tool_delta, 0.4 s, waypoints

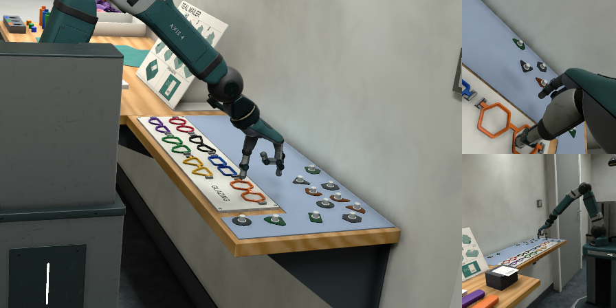R 133 598 1616, 1 100 0, 93 -1 36, 49, tips 15 3 126, 15 91 125, 6 43 74. Base. Camera 653, 4 33 94, 99 -11 0

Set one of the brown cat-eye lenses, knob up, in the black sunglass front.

R489569505494480474480t500512498i500480500m500500500 B499500500
